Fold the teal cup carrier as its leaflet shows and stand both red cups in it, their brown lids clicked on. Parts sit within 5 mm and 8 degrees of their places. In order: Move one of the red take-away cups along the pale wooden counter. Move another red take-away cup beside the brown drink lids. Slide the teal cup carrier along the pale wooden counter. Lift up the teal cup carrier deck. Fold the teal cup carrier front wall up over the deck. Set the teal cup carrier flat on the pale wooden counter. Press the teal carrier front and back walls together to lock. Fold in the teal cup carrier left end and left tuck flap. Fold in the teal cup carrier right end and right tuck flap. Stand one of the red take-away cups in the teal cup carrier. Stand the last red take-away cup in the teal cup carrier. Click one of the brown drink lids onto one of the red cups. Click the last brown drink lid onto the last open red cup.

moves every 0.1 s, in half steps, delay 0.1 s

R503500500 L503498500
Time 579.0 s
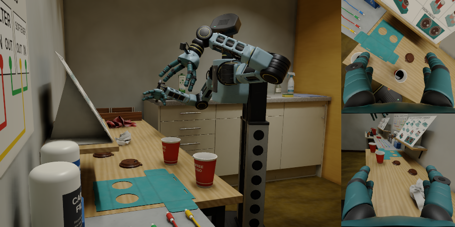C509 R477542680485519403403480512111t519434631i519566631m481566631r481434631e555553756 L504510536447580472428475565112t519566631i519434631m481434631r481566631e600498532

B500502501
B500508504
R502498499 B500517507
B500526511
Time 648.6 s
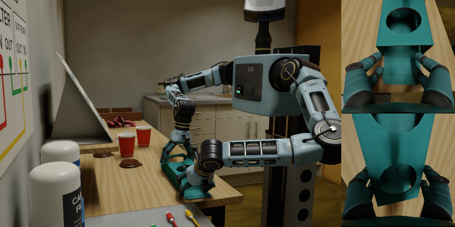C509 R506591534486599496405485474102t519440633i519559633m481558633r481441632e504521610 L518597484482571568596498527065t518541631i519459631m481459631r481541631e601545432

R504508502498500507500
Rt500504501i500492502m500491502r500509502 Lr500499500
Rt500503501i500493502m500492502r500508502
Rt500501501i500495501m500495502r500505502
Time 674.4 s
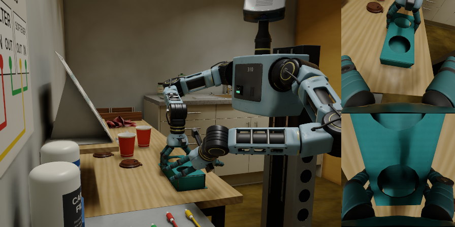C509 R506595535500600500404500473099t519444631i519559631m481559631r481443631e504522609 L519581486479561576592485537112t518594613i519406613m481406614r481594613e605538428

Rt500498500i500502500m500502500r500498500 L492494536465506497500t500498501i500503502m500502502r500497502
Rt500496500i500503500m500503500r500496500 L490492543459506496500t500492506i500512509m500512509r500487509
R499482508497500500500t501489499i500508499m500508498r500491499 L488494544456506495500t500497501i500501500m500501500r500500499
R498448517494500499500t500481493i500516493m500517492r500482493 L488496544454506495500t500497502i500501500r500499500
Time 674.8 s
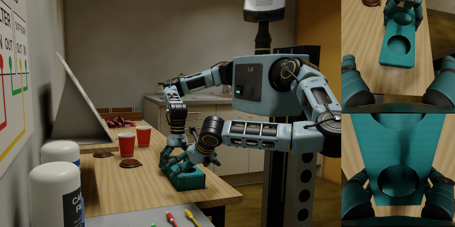C509 R506595535500600500404500473107t518440630i519563630m481563630r481439631e504522609 L518581490483572567592489536112t518590616i519412618m481411618r481588618e600538428

R493426530485502496500 L490498543454506495500t500498501i500500499m500500499r500500499
R489426548475502494500t500493496i500507496m500507496r500492495 L489500546454508495500t500497502i500503502m500502501r500497502
R484444562466504491500t500513505i500489505m500489505r500513504 L489504546455508494500t500491506i500512508m500512508r500487508
R481462574460504487500t500513507i500489507m500488507r500513506 L489508546455508494500t500499501i500503502m500502502r500497502
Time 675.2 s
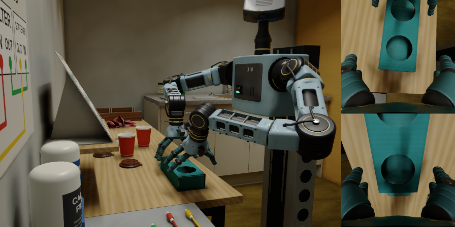C509 R505586538501600493404499473111t519422624i519577624m481578624r481423625e505519618 L516581496488587547594494535112t518586619i519415619m481414619r481585619e588541431

R479480581458504487500t500511505i500490505m500490506r500510505 L491514542454508492500t500494504i500511506m500510506r500489506
R480492583458504487500t500510502i500491503m500492503r500510503 L492518539454508492500t500499500i500499499m500499498r500501499
R479502581458506487500t500513501i500489501m500485501r500515501 L493522533456508491500t500499500i500501500r500499500
R479510581458506487500t500512500i500487500 L493528530456510491500t500496502i500502501m500504502r500498501
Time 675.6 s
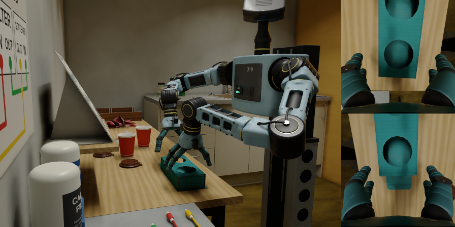C509 R502581550508595470403501475111t519437631i519565631m481566631r481436631e515516640 L515584503494597524595498531112t518580623i519423625m481422624r481577625e574543439

R479520579458506484500t500511500i500489500m500489500r500511500 L495538526461508492500t500488506i500515507m500518509r500485507
R480532576458504487500t500511500i500489500m500489500r500511500 L496554521474506495500t500494503i500504502m500505503r500497502e465516549
R483550563460504487500t500511500i500489500m500488500r500512500 L498554514483504498500t500489506i500511505m500511505r500490505
R486572548467504490500t500511500i500489500m500489500r500512500 Lt500492504i500508503m500509503r500492503
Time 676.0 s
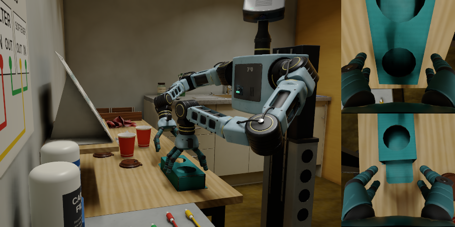C509 R498584562515584449403504478082t519453631i519551631m481551631r481451631e528515653 L513590507500600503596499527112t518572627i519430628m481430628r481570628e564544448

R490570533478504494500t500511500i500489500m500489500r500511500 Lt500492504m500509503r500491503
R496550518t500512500i500489500m500488500r500512500 L503506500t500488501i500514501m500509501r500488501
R500524510494502499500t500512500i500489500m500488500r500512500 Lt500488501i500506501r500494501
R502508503t500512500i500488500m500488500r500512500 Lt500496501i500507502m500508502r500493502
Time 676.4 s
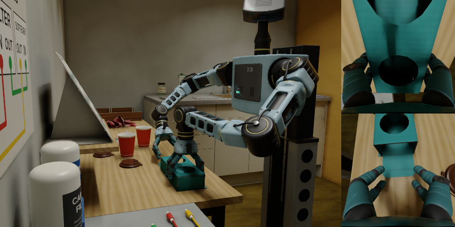C509 R496594568518575436402505479056t519467631i519539631m481537631r481465631e531517655 L513595508500600499596500526108t518563631i519438631m481438631r481562631e563545450

Rt500513500i500488500m500488500r500512500 Lt500488504i500525505m500527505r500476505
Rt500513500i500487500m500487500r500513500 Lt500477504i500544502m500545502r500458502
Rt500512500i500487500m500487500r500513500 Lt500470503i500549499m500549499r500452499
Rt500506500i500487500m500487500r500508500
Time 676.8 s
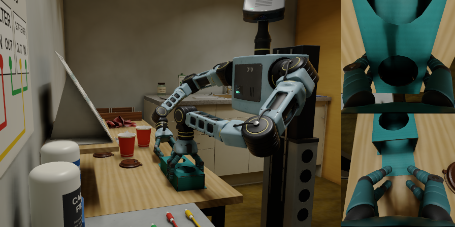C509 R496595569518574435402505479026t519482632i519525632m481523631r481479631e531518655 L513595508500600500596500526102t518559632i519441632m481441631r481559632e563545450

Rt500504500i500492500m500494500r500506500 Li500547499
Ri500494500m500494500r500504500
Rt500503499i500496499m500496499r500504499
Rt500501500m500497500r500502500
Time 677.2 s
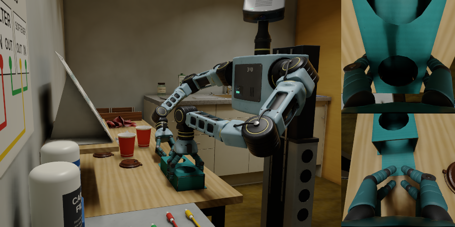C509 R496595569518574435402505479008t519489632i519513632m481513632r481488632e531518655 L513595508500600499596500526100t518558632i519441632m481441631r481558632e563545450

R502498496
R504496495t500499500
Ri500499500
hold
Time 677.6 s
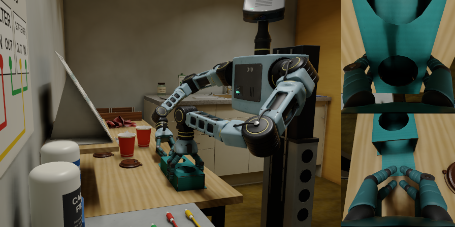C509 R496595569518574435402505479004t519490631i519511631m481510631r481490631e531518655 L513595508500600499596500526100t518558632i519441632m481441631r481558632e563545450

hold
R502502499 L502478499
R502506496 L501460502
R503508490 L501458502
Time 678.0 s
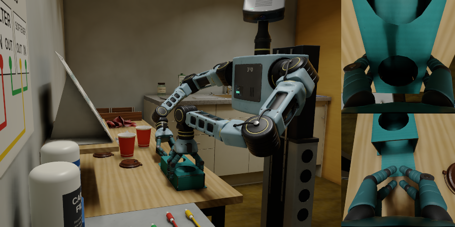C509 R496595568518574435402505479004t519490631i519510631m481510632r481490631e531518655 L513594508500600499596500526100t518558632i519441632m481441631r481558632e563545450

R506506485 L500470500
R507502480
R509500478501500502500 L502494499
R506500481506498505500e486496491
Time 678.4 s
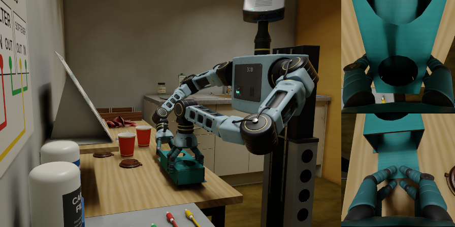C509 R497596566518574435402505479004t519490631i519510631m481510632r481490631e530519654 L513589508500600500596500526100t518558632i519441632m481441631r481558632e562544450

R505500486513494510500 L502502499
R504500489520492513500 L502504499
R504500492522490513500 L502506499
R504500492530492513500 L504508499
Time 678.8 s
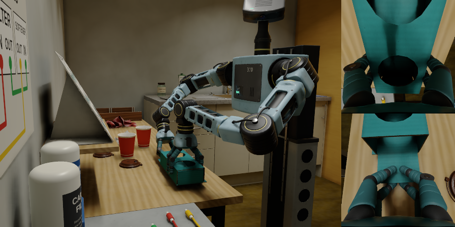C509 R498597564516579441403502476004t519490631i519510631m481510632r481490631e528518653 L513589508500600500596500526100t518558632i519441632m481441631r481558632e562544450

R505502494538494514500 L504512499
R504502492545498513500r500500499 L503514500
R503504490548500514500m500500499 L502516499
R503504488548500514500 L502518499501500502500
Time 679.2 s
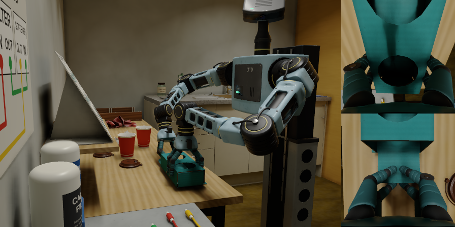C509 R498597564512591459404500473004t519490631i519510631m481510632r481490631e524518650 L513591508500600499596500526100t518558632i519441632m481441631r481558632e562544450

R504504485548500514500 L502518499
R504500482547500512500 L502516499
R506498481544502512500 L501512502
R506496478537502509500
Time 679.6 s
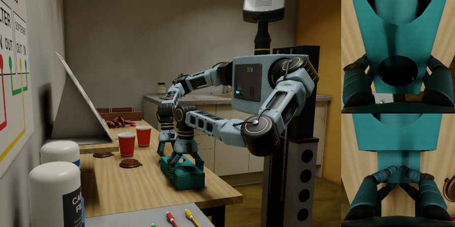C509 R498598562505599484404501473003t519490631i519510631m481510631r481490631e517519641 L513594508500600499596501526100t518558632i519441632m481441631r481558632e563545450

R507496472529500508500
R508498471
R509500473m500501501r500501501
R507502480500500500500
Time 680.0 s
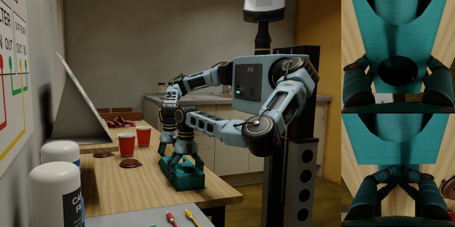C509 R499598559500600499403500474004t519490631i519510631m481509630r481490631e511520632 L513595508499600500596501527100t518558632i519441632m481441631r481558632e563545450

R506502485492500499500
R504502489481500494500m500501501
R505498494468500491500
R502494509459500489500
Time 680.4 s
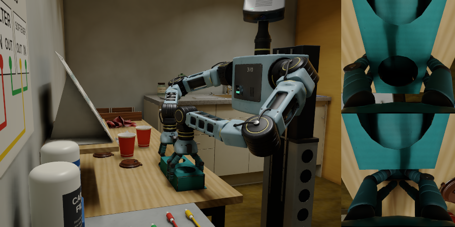C509 R499598557501600495403500474004t519490631i519510631m481510631r481490631e511521631 L513595508499600500596501527100t518558632i519441632m481441631r481558632e563545450

R497488530453500488500m500501500
R492484549450500487500r500499500
R486484561448500487500
R484492565448500487500m500499500 L503502500
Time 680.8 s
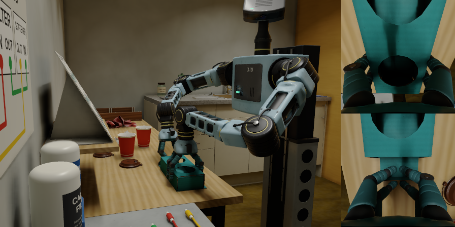C509 R499596561509595470404501473004t519490631i519510631m481511631r481490631e519520643 L513595508499600500596501526100t518558632i519441632m481441631r481558632e563545450

R483502563449502489500m500499500 L502500499
R485506549456506488500 L502492499
R490504533466510488500 L502484499
R494502519472512486500 L502476499
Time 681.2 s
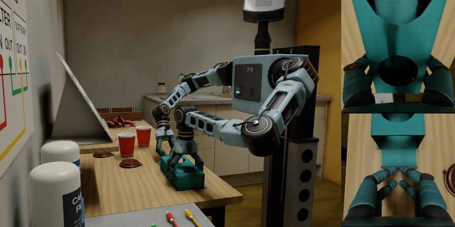C509 R496596570515583446403501475004t519490631i519510631m481510631r481490631e529517654 L513594508500600500596501526100t518558632i519441632m481441631r481558632e563545450

R497500512476512485500 L503474498
R498498507483508490500 L503480498
R500498503
hold
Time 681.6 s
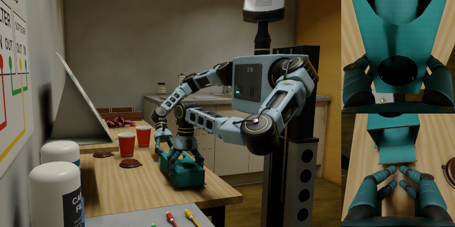C509 R495596572517574435402505480004t519490631i519510631m481510631r481490631e532517655 L513591508499600500596501526100t518558632i519441632m481441631r481558632e562544450

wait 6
L503498498
hold
hold
hold
R505498494494502495500 L502494499
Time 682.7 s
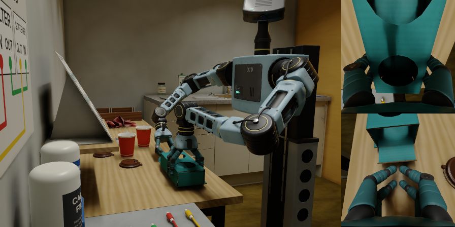C509 R495596572517573434402505480004t519490631i519510631m481510631r481490631e532517656 L513590508500600500596501526100t518558632i519441632m481441631r481558632e562544450

R506498488487506490500 L502490499
R506496485485508486500 L502486499
R505496484481510484500 L502484499
R506496481477512480500 L502490499
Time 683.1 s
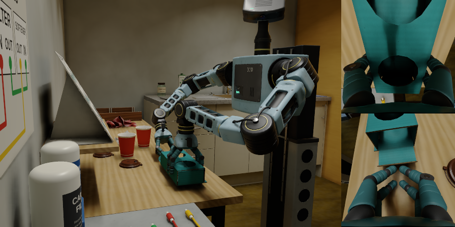C509 R496596570519568429402510482004t519490631i519510631m481510631r481490631e532518655 L513589508500600500596501526100t518558632i519441632m481441631r481558632e562543450

R507498477471514475500e490520487 L502498499
R508498471465514471500
R509500468464514469500 L503504500
R509498468466514468500e498546481 L503504500
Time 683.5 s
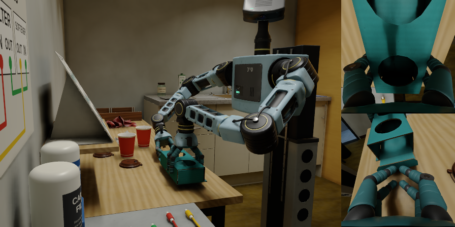C509 R497595566523553418403522487004t518490631i519510631m481510631r481490631e531521654 L513588508500600500596501527100t518558632i519441632m481441631r481558632e562543450

R508498471468512471500e504550482 L503506500r500455499
R507498477479508479500e506542485 L503512500
R507500482e506528491 L503520500e506510505
R508500481i500501501e504518492 L503526500e509512506
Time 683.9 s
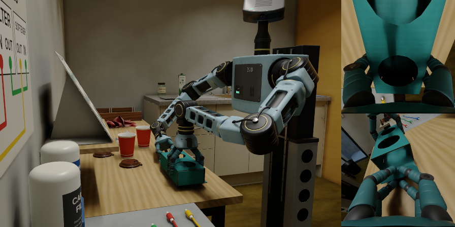C509 R498594562524536410407534488003t519490631i519509630m481510631r481491631e531528651 L513590508500600499596501527100t518558632i519441632m481441631r481558632e562543450

R509498476e502516493 L503526500
R509496473i500502501r500498501 L503522500
R510492470i500502501r500497501 L502516499
R510492470i500503501
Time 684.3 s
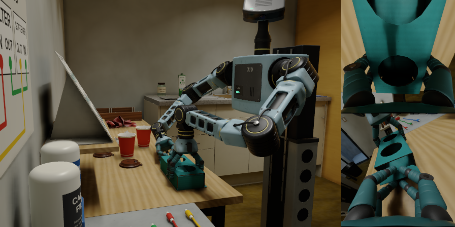C509 R499594559525534409407535488002t519490631i519509631m481510631r481491631e532530650 L513594508500600499596500526100t518558632i519441632m481441631r481558632e563545450

R510490470e505512496
R509492476r500496501
R507494480i500503502
R505494484r500495502
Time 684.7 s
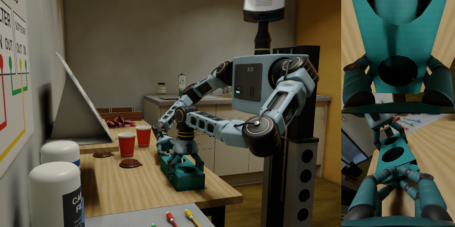C509 R500593555525534409407535488003t519490631i519509631m481510631r481492630e532532650 L513595508499600500596501526100t518558632i519441632m481441631r481558632e563545450

R505494486r500494503
R504490489i500503501
R506486491r500493503
R506484485502500503500r500492503
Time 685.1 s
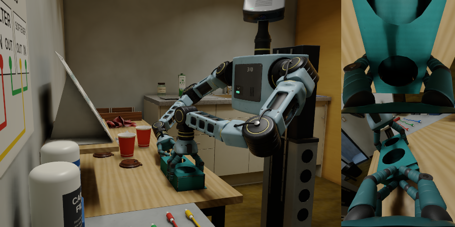C509 R500592554524535409407535488003t519490631i519509631m481510631r481492630e532532650 L513595508499600500596501526100t518558632i519441632m481441631r481558632e563545450

R508488481505498506500
R509492478506498508500r500495502 L502502503
R508494481508498507500i500501500
R504488492510496510500i500499499r500496502
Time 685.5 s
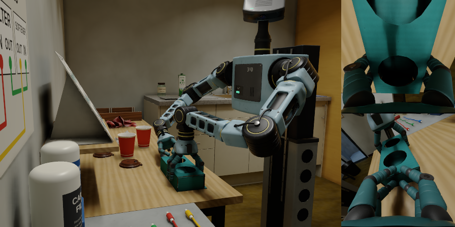C509 R501590552524538411406533489006t519490631i519512632m481510631r481489631e532531650 L513595508499600500596501527100t518558632i519441632m481441631r481558632e563545450

R500482503512496513500
R497476512515494516500
R496474518519494518500i500499500
R498472517519494518500r500501500
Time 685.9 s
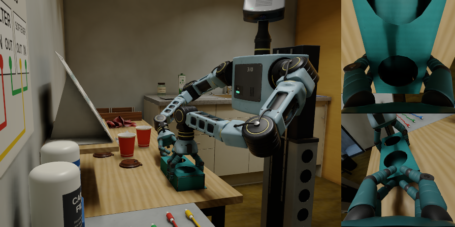C509 R501588552523546414404527488004t519490631i519511631m481510631r481486633e531528651 L513595508499600500596501526100t518558632i519441632m481441631r481558632e563545450

R498470511519492518500r500503499
R499466506519492518500r500504498
R500468503519492516500
R500476503514494512500
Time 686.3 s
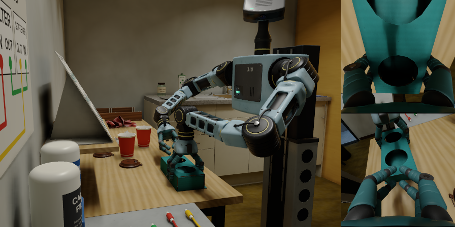C509 R500583554521557421402518487004t519490631i519510631m481510631r481489632e531522654 L513595508499600500596501526100t518558632i519441632m481441631r481558632e563545450

hold
hold
hold
hold
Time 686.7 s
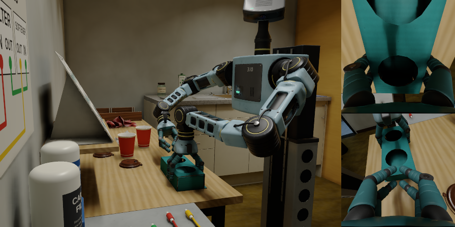C509 R500581555521562424402514485004t519490631i519510631m481510631r481490631e531520654 L513595508499600500596501526100t518558632i519441632m481441631r481558632e563545450

Lt500479503i500536502m500537502r500466502
Lt500493501i500512502m500512502r500489502
Lt500501500i500499500m500499500r500501500
Lt500503500i500497500m500497500r500503500
Lt500504501i500496501m500496501r500504501
Lt500515494i500485494m500485494r500516494
Lt500517493i500484493m500484493r500517493
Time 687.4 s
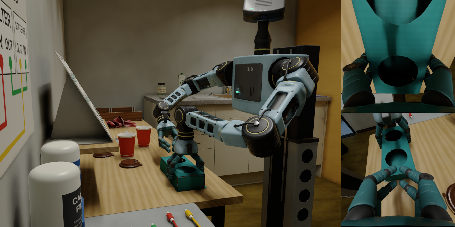C509 R500581555521561424402514485004t519490631i519510631m481510631r481490631e531520654 L513595508500600500596501526110t518563631i519436631m481436631r481562631e563545450

Lt500513493i500487493m500488493r500513493
Lt500503498i500496498m500496498r500504498
Li500501500m500501500
Lt500498501r500498501
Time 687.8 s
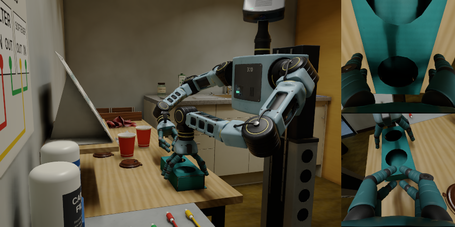C509 R500581555521561424402514485004t519490631i519510631m481510631r481490631e531520654 L513595508500600500596501526112t518577625i519423625m481423625r481577625e563545450

hold
hold
R496478511506508498500t500498500i500502500m500502500r500498500 L502454499501498502500t500499500i500501500
R487460522514516495500t500494500i500506500m500506500r500494500 L504412492502496503500t500496503i500504503m500504503r500496503
R479456531520526493500 L511396464510486510500t500493503i500510504m500508504r500490504
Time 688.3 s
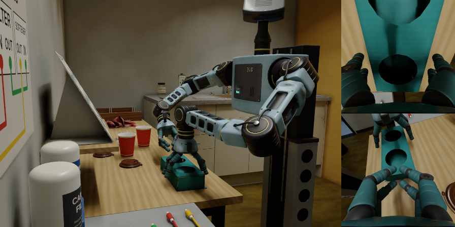C509 R499580556519563424402515488006t519489631i519511631m481511631r481489631e531519655 L513592508499600500596501527112t518575625i519425625m481425625r481575626e563545450

R474462532523532490500t500495500i500505500m500505500r500495500 L520406430519476516500t500496502i500504502m500503502r500495503
R470470530524536489500t500495500i500506500m500506500r500495500 L527426399524468519500t500496502i500504502m500504502r500496502
R468474527526538491500t500495500i500506500m500506500r500495500 L532442383527466519500t500495502i500507503m500508503r500492503
R465476529526540491500t500494500i500507500m500507500r500493500 L533450377529466518500t500498501i500501501m500503502r500497502
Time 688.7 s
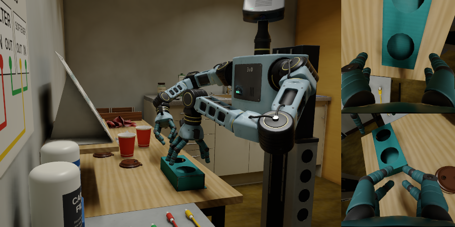C509 R495574561510571430402521507019t519482631i519518631m481518631r481482631e534514657 L516577498490599510592506539112t518570629i519431629m481430628r481569629e570540440

R466476531526542491500t500495500 L533454375532466519500t500495502i500507502m500507502r500497501
R464478532524542492500t500494500i500506500m500506500r500493500 L533456375533466517500t500493503i500507503m500507503r500495502
R466478531522542493500t500495500i500505500m500505500 L533458375535466516500t500487504i500517505m500517505r500485504
R466478531522544496500t500494500i500507500m500507500r500493500 L533458375535468513500t500495500i500505500m500505500r500496500
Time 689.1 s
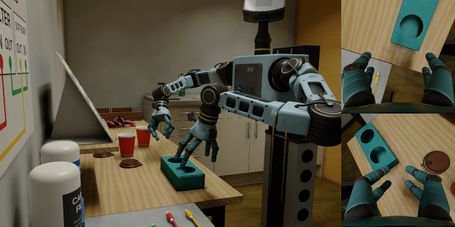C509 R488571566499580440408523532033t519475631i519524631m481524631r481475631e535511658 L521570478476594524582506557108t518563632i519438632m481438632r481563632e594530424

R464478532520544497500 L531458381532470513500t500498499r500499499
R464478532519544498500t500493500i500507500m500507500r500493500 L520468414523478510500r500502497
R464480532518544497500t500495500 L509480453t500492502i500511502m500511502r500488502
R464480532517546500500t500493500i500507500m500507500r500493500 L503490480505494504500t500500499i500499499m500500499r500499499
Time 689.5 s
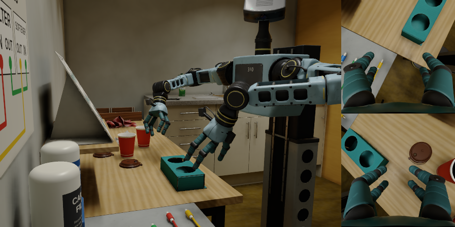C509 R482568572488586451419520556046t519468631i519531632m481531631r481469631e535510659 L525564461466587535572500569099t518558631i519443631m481442631r481558632e615507419

R463482531516546501500 Lt500501499i500498499m500498499
R463480531514546502500t500493500i500508500m500508500r500492500 L502500499r500505498
R463480531514546502500 L503500500r500503499
R464482532514546505500t500493500i500508500m500508500r500492500
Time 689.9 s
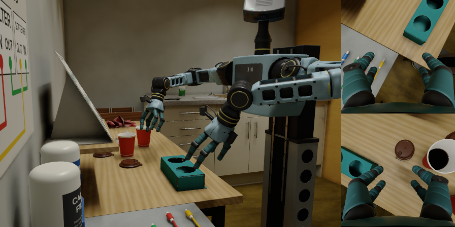C509 R475565577477590463436515576061t519461631i519538632m481538632r481462631e534509658 L525563460464586536571500571098t518558631i519443631m481443631r481557631e617503419

R464484532514548505500t500495500
R463484531512548506500t500493500i500507500m500507500r500493500
R463484531510548507500t500494500i500506500m500506500r500494500
R462488529510546510500t500493500i500507500m500507500r500493500
